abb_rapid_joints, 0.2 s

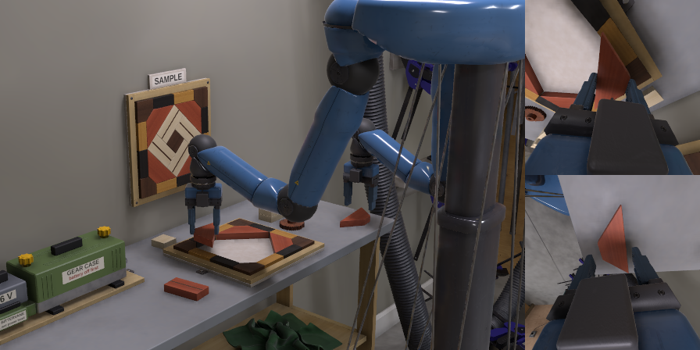R joints 8 -11 124 0 -113 -107, 352 -257 60, 0 0 -100, 99 14 0, 68. L joints 1 17 93 0 -111 128, 533 222 75, -1 0 -100, 78 63 0, 54. Torso joints 752. Base. Camera -868 1646 852, 61 -73 -30, -76 -64 0
T_ROB_R: MoveAbsJ [8.5,-10.8,124.0,-0.3,-113.0,-106.6], vmax, fine, tool0;
T_ROB_R: g_MoveTo 67.8;
T_ROB_L: MoveAbsJ [0.8,17.4,93.3,-0.1,-110.9,128.2], vmax, fine, tool0;
T_ROB_L: g_MoveTo 53.8;
Set_torso [751.7];
Set_base [0.0,0.0,0.0];

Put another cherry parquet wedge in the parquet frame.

T_ROB_L: MoveAbsJ [0.3,17.0,92.4,-0.1,-109.6,134.2], vmax, fine, tool0;
T_ROB_L: g_MoveTo 44.0;
Set_base [0.1,0.1,0.0];
